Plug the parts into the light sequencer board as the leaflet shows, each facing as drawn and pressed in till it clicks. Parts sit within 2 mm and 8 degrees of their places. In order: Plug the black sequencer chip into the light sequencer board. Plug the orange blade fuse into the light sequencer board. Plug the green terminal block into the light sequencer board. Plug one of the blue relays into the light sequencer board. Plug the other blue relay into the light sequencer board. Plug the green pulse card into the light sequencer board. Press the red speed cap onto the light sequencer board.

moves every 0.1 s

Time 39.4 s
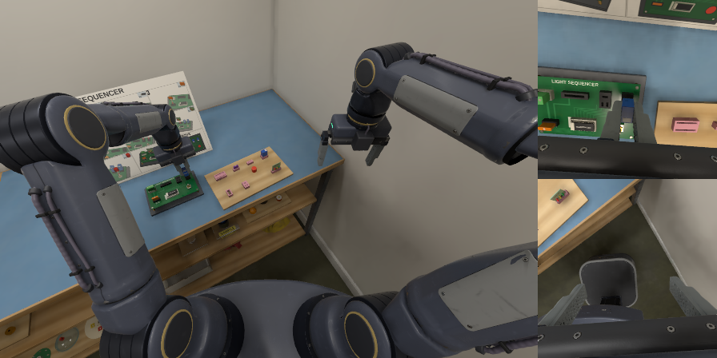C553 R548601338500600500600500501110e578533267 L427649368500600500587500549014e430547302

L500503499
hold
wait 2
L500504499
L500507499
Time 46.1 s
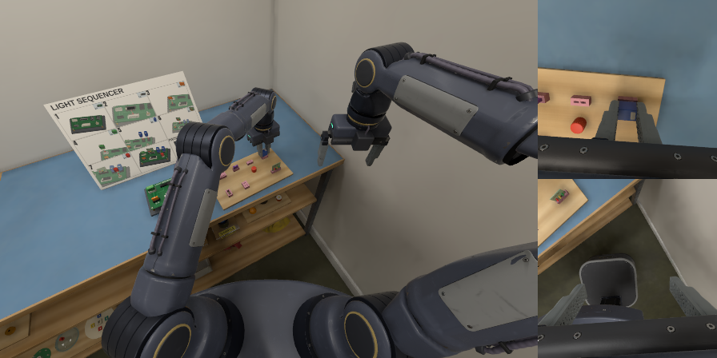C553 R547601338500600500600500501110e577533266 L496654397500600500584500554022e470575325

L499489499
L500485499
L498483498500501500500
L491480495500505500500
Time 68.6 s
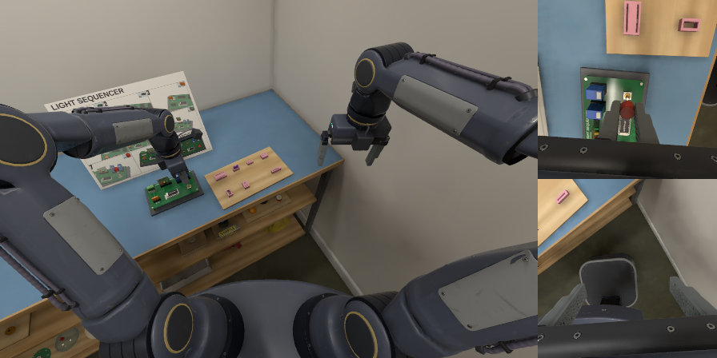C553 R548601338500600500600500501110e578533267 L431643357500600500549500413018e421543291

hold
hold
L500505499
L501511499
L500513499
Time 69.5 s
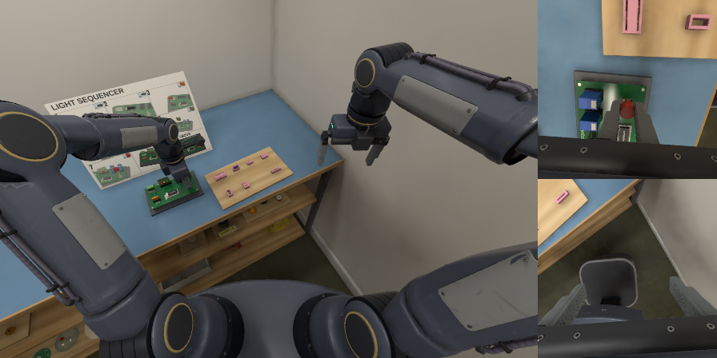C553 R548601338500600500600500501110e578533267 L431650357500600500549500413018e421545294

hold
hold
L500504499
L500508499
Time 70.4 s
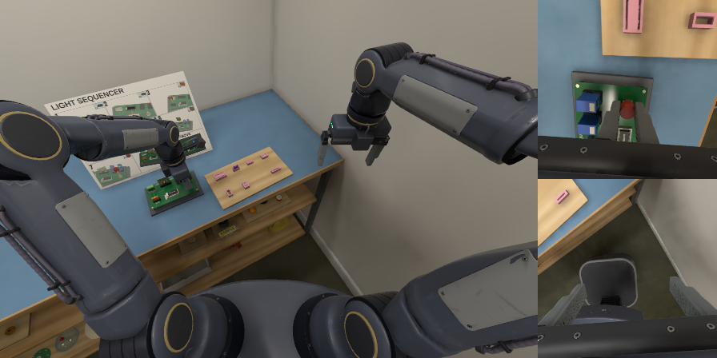C553 R548601338500600499600500501110e577533267 L431652357500600500549500413018e421545295

hold
L500498499500500500510
L500498499500500500509
hold
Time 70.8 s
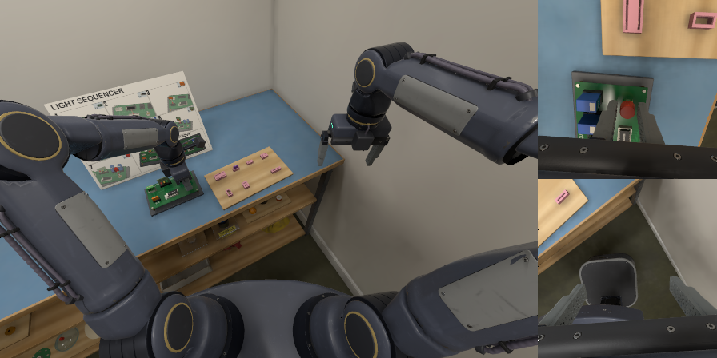C553 R548601338500600500600500501110e578533267 L431651357500600500549500413028e421545295

L501498499
L501495499
L500489499
L500479499
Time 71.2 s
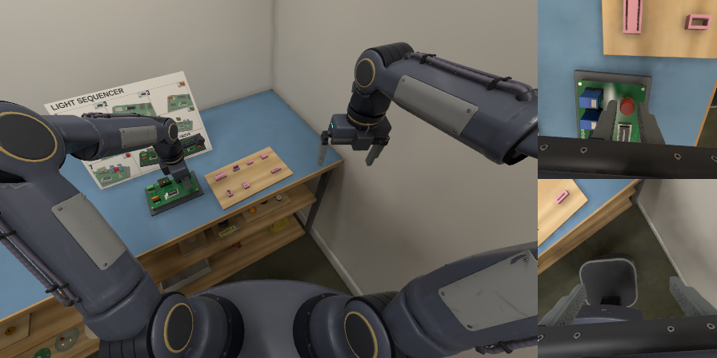C553 R548601338500600500600500501110e578533267 L431648356500600500549500413027e421544294

L501468498
L502459497
L504454494
L505455493
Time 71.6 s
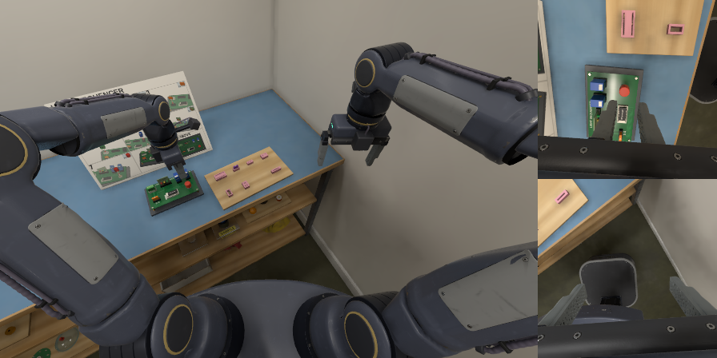C553 R548601338500600500600500501110e578533267 L432631355500600500549500413027e422540286

L504460492
L502471494
L501488497
L500497499
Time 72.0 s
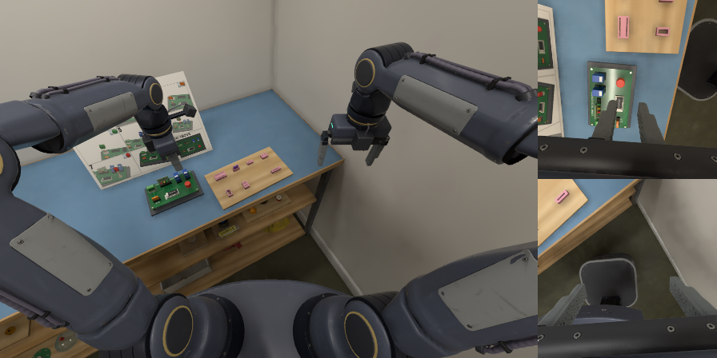C553 R548601338500600500600500501110e578533267 L433621354500600500549500413027e422537280

hold
hold
hold
hold
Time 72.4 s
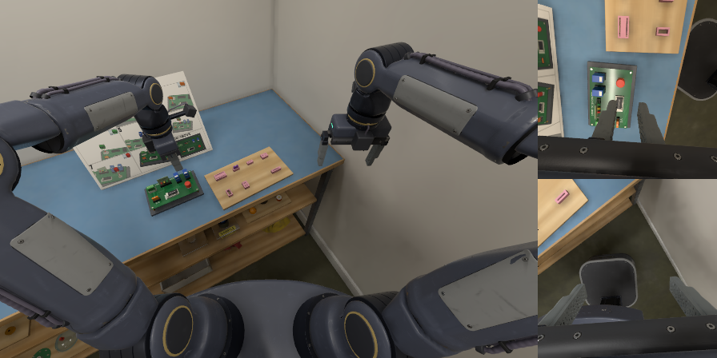C553 R548601338500600500600500501110e578533267 L433621353500600500549500413027e422537280

hold
hold
hold
hold
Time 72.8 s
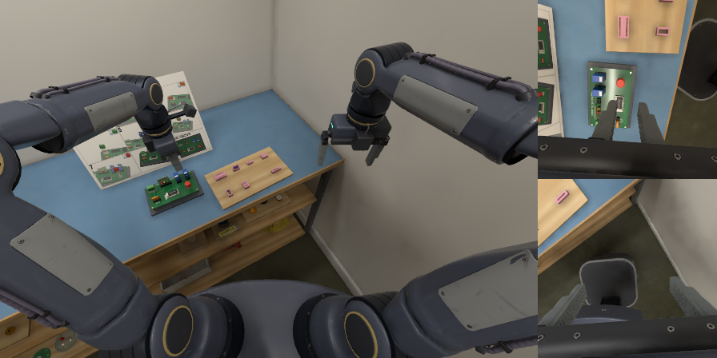C553 R548601338500600500600500501110e578533267 L433621353500600500549500413027e422537280

done
